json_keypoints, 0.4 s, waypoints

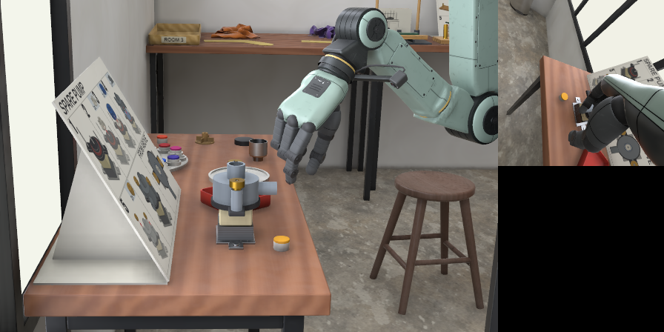R 351 216 108, 17 -12 -98, 53 85 -1, 25, tips 19 26 148, 19 87 150, 8 52 90, -13 49 80. Base. Camera 331 1424 466, 9 -96 -28, -100 -10 2
{"arm": {"points": [331.1, 230.1, 225.0, 339.6, 197.4, 107.7, 363.3, 235.1, 107.4], "thumb": [19.3, 25.9, 148.4], "index": [19.5, 86.7, 149.9], "middle": [8.3, 52.4, 89.7], "ring": [-13.4, 48.6, 79.5]}, "base": [0.0, 0.0, 0.000]}

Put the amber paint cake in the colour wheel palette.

{"arm": {"points": [338.9, 314.6, 176.7, 351.9, 279.5, 60.5, 376.5, 316.3, 60.6], "thumb": [19.5, 26.3, 148.4], "index": [19.2, 86.5, 149.9], "middle": [8.3, 52.6, 90.0], "ring": [-13.4, 48.8, 79.1]}, "base": [0.2, 0.0, 0.000]}
